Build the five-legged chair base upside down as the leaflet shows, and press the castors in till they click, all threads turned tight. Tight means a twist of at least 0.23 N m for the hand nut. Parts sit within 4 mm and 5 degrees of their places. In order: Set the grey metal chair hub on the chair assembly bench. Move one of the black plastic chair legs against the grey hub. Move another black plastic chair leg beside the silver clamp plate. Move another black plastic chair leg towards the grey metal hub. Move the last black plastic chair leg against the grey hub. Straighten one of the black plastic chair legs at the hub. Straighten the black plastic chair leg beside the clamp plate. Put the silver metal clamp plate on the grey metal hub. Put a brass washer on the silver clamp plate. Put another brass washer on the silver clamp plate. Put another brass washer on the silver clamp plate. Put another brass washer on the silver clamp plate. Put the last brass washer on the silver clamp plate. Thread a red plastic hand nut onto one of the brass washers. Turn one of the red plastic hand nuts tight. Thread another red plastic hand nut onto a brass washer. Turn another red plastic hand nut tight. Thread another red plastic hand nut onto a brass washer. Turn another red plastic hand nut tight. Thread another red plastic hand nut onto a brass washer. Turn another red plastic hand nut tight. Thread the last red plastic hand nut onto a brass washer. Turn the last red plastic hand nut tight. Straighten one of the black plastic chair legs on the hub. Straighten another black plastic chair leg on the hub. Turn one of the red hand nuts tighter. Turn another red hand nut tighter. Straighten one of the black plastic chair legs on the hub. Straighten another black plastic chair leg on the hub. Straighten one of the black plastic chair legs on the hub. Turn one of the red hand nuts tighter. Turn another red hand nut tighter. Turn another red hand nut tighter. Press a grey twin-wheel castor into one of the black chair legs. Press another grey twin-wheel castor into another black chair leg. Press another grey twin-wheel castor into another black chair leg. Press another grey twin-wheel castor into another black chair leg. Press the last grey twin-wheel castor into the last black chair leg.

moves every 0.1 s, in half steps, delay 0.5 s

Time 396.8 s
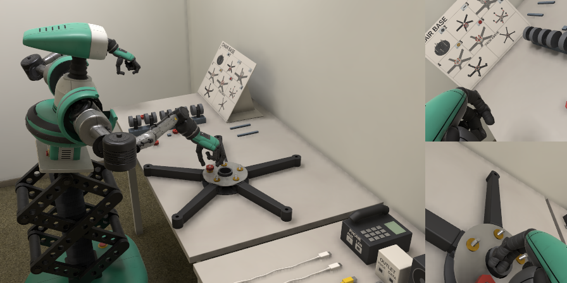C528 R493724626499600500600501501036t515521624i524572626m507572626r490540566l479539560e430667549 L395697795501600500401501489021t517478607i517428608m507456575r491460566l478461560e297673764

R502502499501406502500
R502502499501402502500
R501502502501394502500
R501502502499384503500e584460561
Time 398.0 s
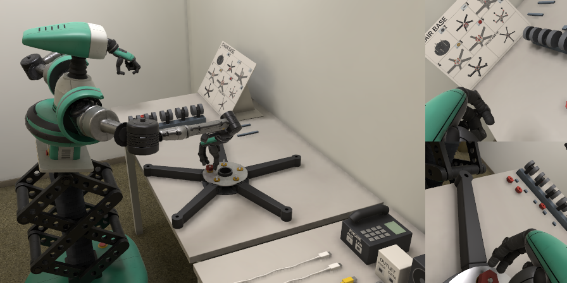C528 R493724626501600500436501577036t515521624i524572626m507572626r490540566l479539560e445662562 L395697795501600500401501489021t517478607i517428608m507456575r491460566l478461560e297672764

R500502500498438501500
R500500500498478501500
R500500500
hold
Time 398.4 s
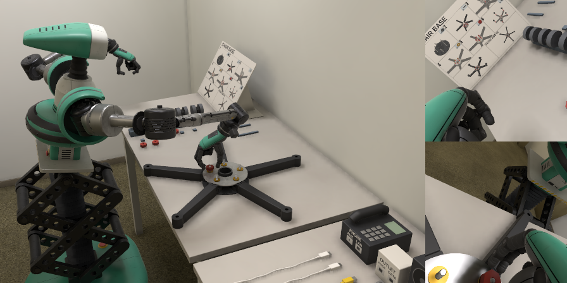C528 R493726626501600501401501490036t515521624i524572626m507572626r490540566l479539560e457659579 L395697795500600500401500489021t517478607i517428608m507456575r491460566l478461560e297673764

Rt500504500i500496500m500495500
R498500501t500505500i500495500m500494500
R498502501501500497500t500505500i500494500m500494500
Rt500505500i500494500m500494500
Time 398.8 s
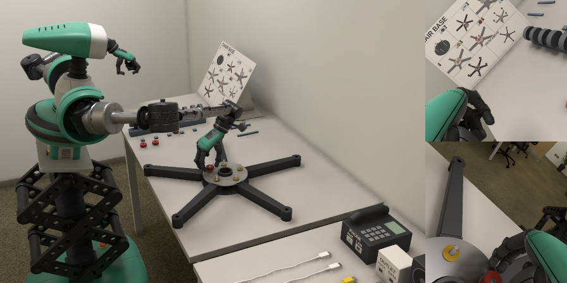C528 R493726626500600500412500452036t515521624i524572626m507572626r490540566l479539560e459657585 L395697795501600500401501489021t517478607i517428608m507456575r491460566l478461560e297672764

R500500500500510500500t500505500i500495500m500499500
R500498500500536500500t500507498i500497499m500496498r500500499l500500499
R500500500500566500500t501516495i499493497m499491496r500500497l500500497e493506481
R500500500500594500500t503521493i498490496m499488495
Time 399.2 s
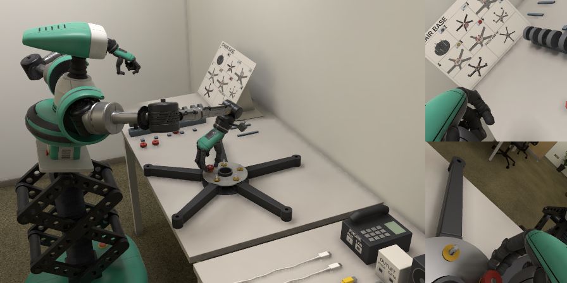C528 R493726626500600499412500453028t515525624i524568626m507567626r490540566l479539560e459657585 L395697795501600500401501489021t517478607i517428608m507456575r491460566l478461560e297672764

R497498499502610499500t503517495i498492497m499491496r500500497l501500497e473508444
R497498499502618499500t503519494i498490497m500489496r500500497
R500496500502620499500t503522493i498488497m500488496r500500497l501501498e449510421
R500496500502620499500t503525491m500487495r500500497l500500498
